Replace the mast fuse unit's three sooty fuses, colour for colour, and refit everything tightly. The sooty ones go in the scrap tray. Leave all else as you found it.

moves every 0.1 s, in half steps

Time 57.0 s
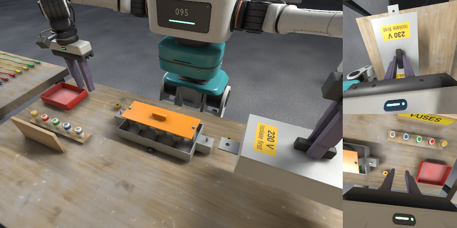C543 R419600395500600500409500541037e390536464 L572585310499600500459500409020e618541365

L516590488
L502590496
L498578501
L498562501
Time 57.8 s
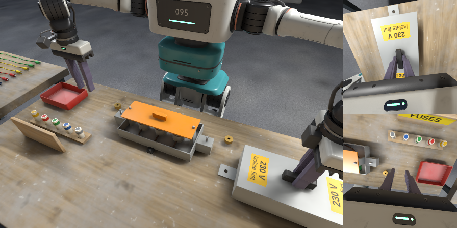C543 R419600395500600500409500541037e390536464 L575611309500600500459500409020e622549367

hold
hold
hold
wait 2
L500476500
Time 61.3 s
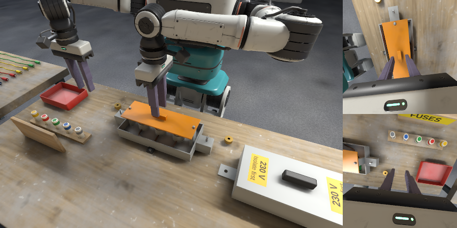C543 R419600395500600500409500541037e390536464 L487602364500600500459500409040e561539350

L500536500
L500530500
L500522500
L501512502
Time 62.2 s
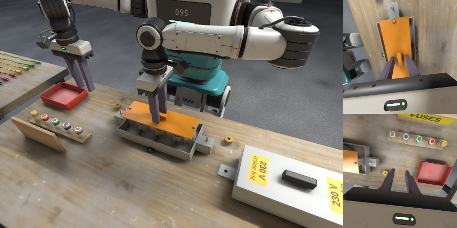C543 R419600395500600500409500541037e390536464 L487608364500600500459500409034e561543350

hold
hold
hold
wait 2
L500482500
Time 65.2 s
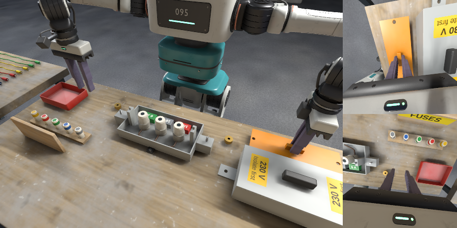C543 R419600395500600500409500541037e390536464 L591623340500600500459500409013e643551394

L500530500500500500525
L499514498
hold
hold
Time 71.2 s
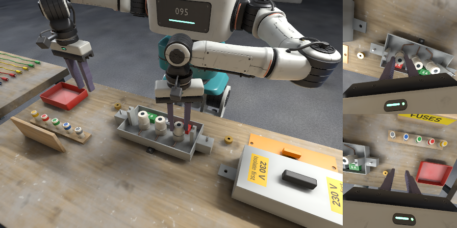C543 R419600395500600500409500541037e390536464 L503615357500600500400500496035e577555349

L500500500500394500500
L500500500500394500500
L500500500500396500500
L500500500500396500500
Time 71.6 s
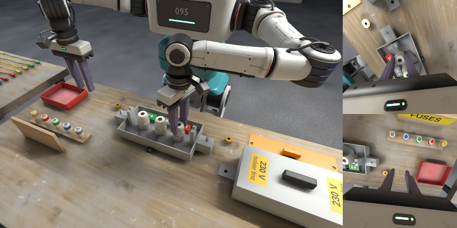C543 R419600395500600500409500541037e390535464 L503615357500600500440500420035e577555349

L500500500500396500500e500496500
L500500500500396500500
L500500500500396500500
L500500500499396498500
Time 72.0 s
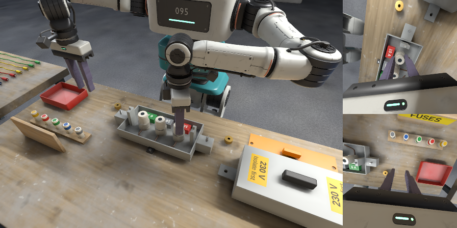C543 R419600395500600500409500541037e390535464 L503615357500600500505500400035e577554349

L500500500499394498500
L500500500500394500500
L500500500500396500500
L500500500499396498500e497496499
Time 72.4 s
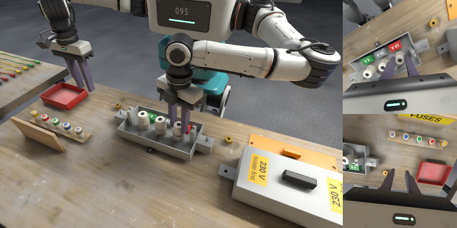C543 R419600395500600500409500541037e390535464 L503615357500600500581500441035e577555349

L500500500499396498500
L500500500500396500500
L500500500500396500500
L500500500499394498500
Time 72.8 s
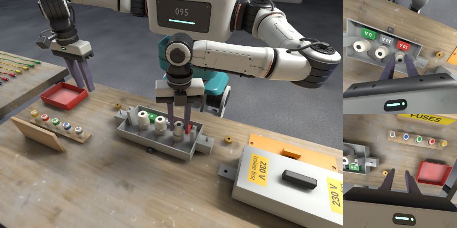C543 R419600395500600500409500541037e390536464 L503615357500600500600500505035e577555349

L500500500500394500500
L500500500500396500500e496496500
L500500500499396498500
L500500500500402500510
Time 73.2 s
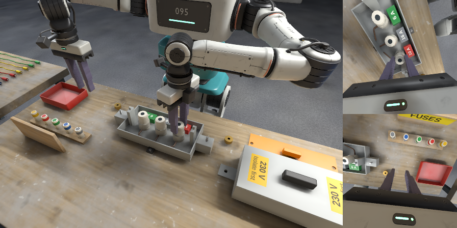C543 R419600395500600500409500541037e390535464 L503615357500600500559500581035e577555349

L500500500500440500500
L500500500500478500500
hold
hold
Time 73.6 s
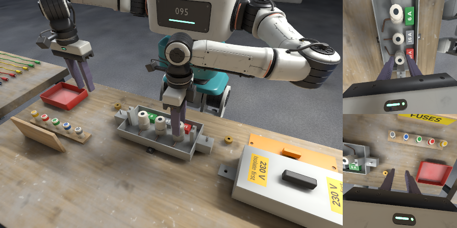C543 R419600395500600500409500541037e390535464 L503615357500600500534500594045e577555349

hold
L500500500500548500500
L500500500500594500500
L500500500500610500500
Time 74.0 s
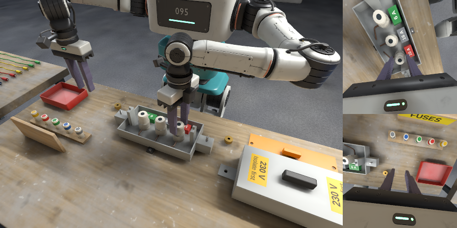C543 R419600395500600500409500541037e390535464 L503615357500600500572500570045e577555349

L500500500500610500500
L500500500500610500500
L500500500500610500500
L500500500500610500500
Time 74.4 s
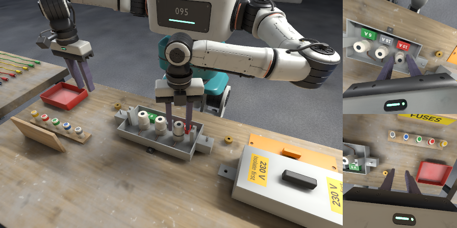C543 R419600395500600500409500541037e390535464 L503615357500600500600500494045e577555349

L500500500500610500500e502490499
L500500500500612500500
L500498500500612500500
L500498500500610500500
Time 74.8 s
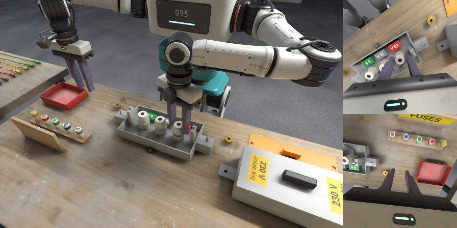C543 R419600395500600500409500541037e390536464 L503615357500600500562500422045e577554349

L500502500500610500500
L500500500500610500500
L500500500500610500500
L500500500500610500500
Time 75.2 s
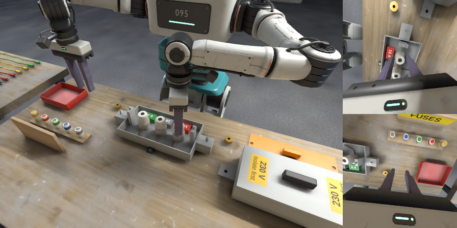C543 R419600395500600500409500541037e390536464 L503615358500600500484500401045e577554349

L500500500500610500500
L500500500500612500500
L500500500500612500500e500492500
L500500500502610499500
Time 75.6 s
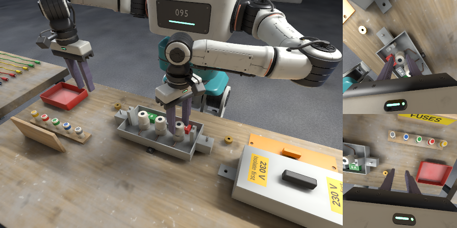C543 R419600395500600500409500541037e390536464 L503615357500600500416500446045e577554349

L500500500500610500500
L500502500500610500500
L500500500500602500500
L500500500500564500500
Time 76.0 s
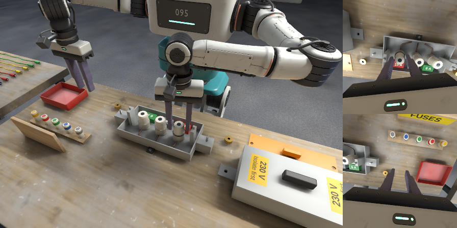C543 R419600395500600500409500541037e390536464 L503615358500600500402500519045e577554349

L500500500500524500500
hold
L500500500500500500460
L500500500500498500460
L500500500500498500460
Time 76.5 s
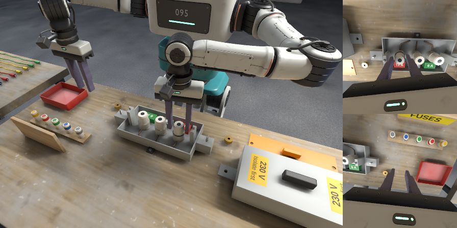C543 R419600395500600500409500541037e390536464 L503615357500600500403500524045e577554349

hold
L500500500500500500490
L500500500500500500490
L500500500500492500490
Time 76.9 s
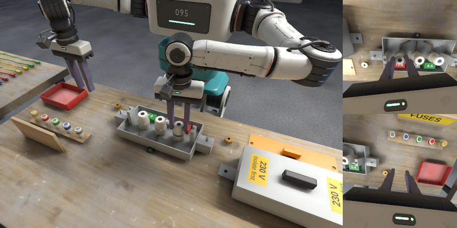C543 R419600395500600500409500541037e390536464 L503615357500600500403500523035e577554349

L500500500500454500500
L500500500500412500500
L500500500500394500500
L500500500500390500500
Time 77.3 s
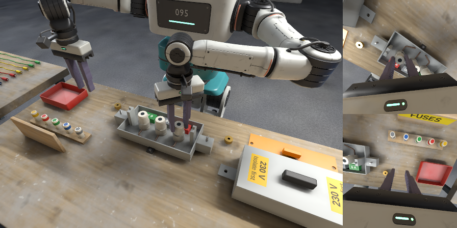C543 R419600395500600500409500541037e390536464 L503615357500600500408500460035e577554349

L500500500500390500500e496494500
L500500500500390500500
L500500500500388500500
L500500500500388500500
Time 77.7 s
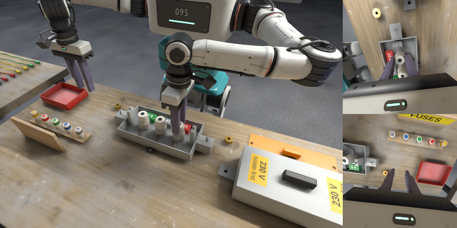C543 R419600395500600500409500541037e390536464 L503615357500600500469500405035e577554349

L500500500500390500500
L500500500500390500500
L500500500500388500500
L500500500500388500500
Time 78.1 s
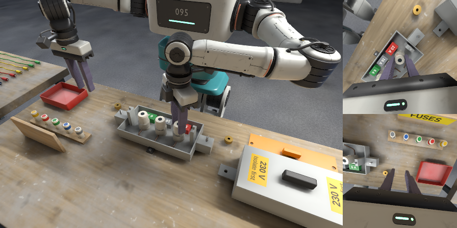C543 R419600395500600500409500541037e390536464 L503614357500600500550500413035e577555349

L500500500500390500500e500496500
L500500500500390500500
L500500500500390500500
L500500500500390500500
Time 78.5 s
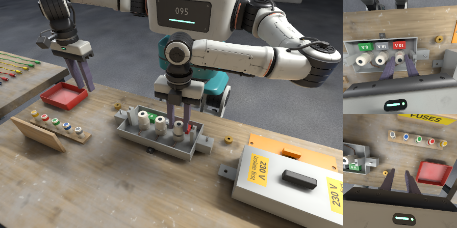C543 R419600395500600500409500541037e390535464 L503614357500600500598500478035e577554349

L500500500500388500500
L500500500500388500500e502494499
L500500500500390500500
L500500500500390500500
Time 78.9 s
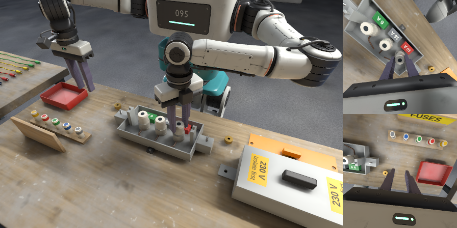C543 R419600395500600500409500541037e390537464 L503614357500600500582500558035e577554349

L500500500500388500500
L498500501500396500510
L498500501500436500509
L500500500500478500500
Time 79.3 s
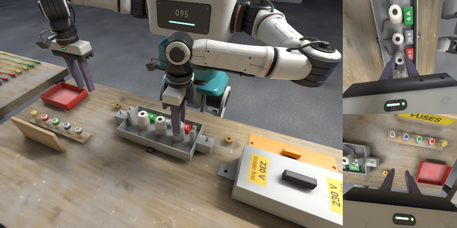C543 R419600395500600500409500541037e390536464 L503614357500600500535500594035e577554349

hold
hold
hold
hold
hold
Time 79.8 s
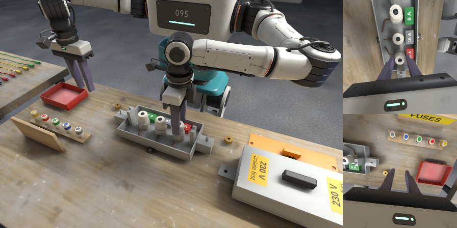C543 R419600395500600500409500541037e390536464 L503614357500600500535500594044e577554349

L500500500500546500500
L500500500500592500500
L500500500500608500500
L500500500500610500500
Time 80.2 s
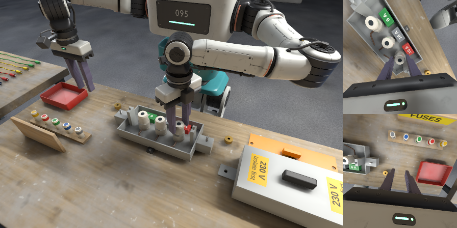C543 R419600395500600500409500541037e390536464 L503614357500600500584500554044e577555349

L500500500500612500500
L500500500500612500500
L500500500500610500500e500492500
L500500500500610500500
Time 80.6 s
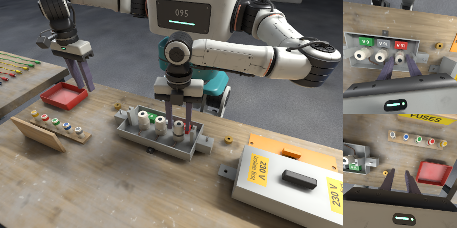C543 R419600395500600500409500541037e390536464 L503614357500600500599500483044e577554349

L500500500500610500500
L500500500500610500500
L500500500500610500500
L500500500500612500500
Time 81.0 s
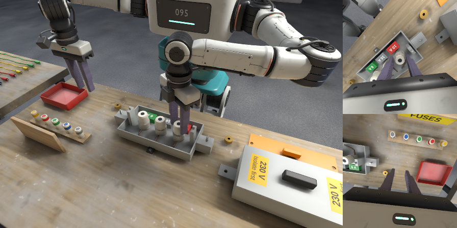C543 R419600395500600500409500541037e390536464 L503614358500600500545500411044e577554349

L500500500500612500500
L500500500500610500500
L500500500502610499500
L500500500502610499500
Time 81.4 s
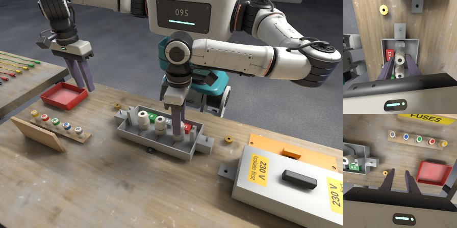C543 R419600395500600500409500541037e390536464 L503614357500600500464500407044e577554349

L500500500500610500500
L500500500500610500500e500494500
L500500500500610500500
L500500500500610500500
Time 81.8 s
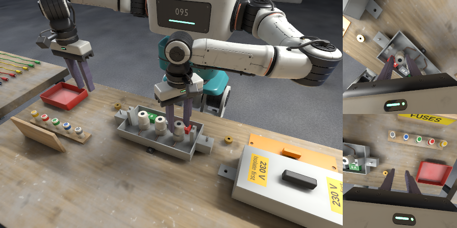C543 R419600395500600500409500541037e390536464 L503614357500600500407500464044e577554349

L500500500502612499500
L500500500502604499500
L500500500500564500500
L500500500500522500500
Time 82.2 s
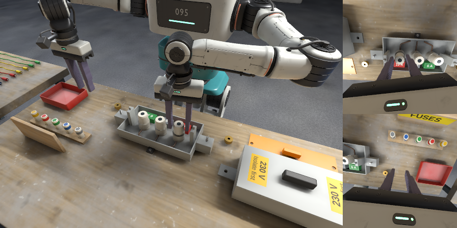C543 R419600395500600500409500541037e390536464 L503614357500600500403500523044e577554349

hold
L500500500500500500460
L500500500500500500460
L500500500500500500460
hold
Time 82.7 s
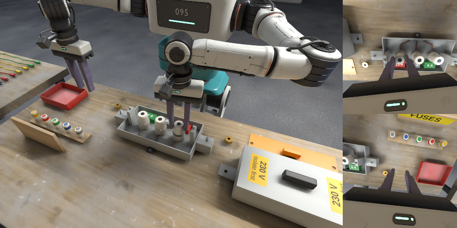C543 R419600395500600500409500541037e390536464 L503614357500600500403500524035e577554349

L500500500500498500464
hold
L500500500500492500500
L500500500500454500500
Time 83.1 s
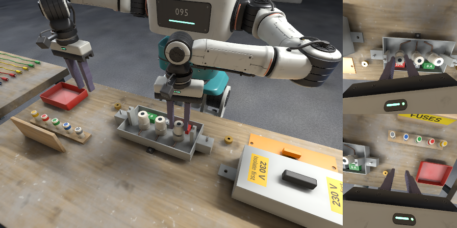C543 R419600395500600500409500541037e390536464 L503614357500600500401500517034e577554349

L500500500500412500500
L500500500500394500500
L500500500500390500500e500494500
L500500500500390500500
